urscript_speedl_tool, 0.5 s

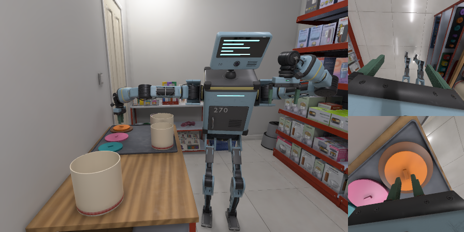R -440 442 1483, 0 100 2, 32 -2 95, 27. L 547 183 941, 0 100 0, -99 0 14, 110. Base. Camera 516, 0 26 97, 100 1 0

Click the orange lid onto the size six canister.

speedl(in_tool([0.001, 0.001, 0.003, 0.01, -0.01, 0.02]), a=5) # right
rq_move(193) # right
speedl(in_tool([0.000, 0.000, 0.000, 0.00, 0.00, 0.00]), a=5) # left
rq_move(0) # left
set_base([0.000, 0.000, 0.000])
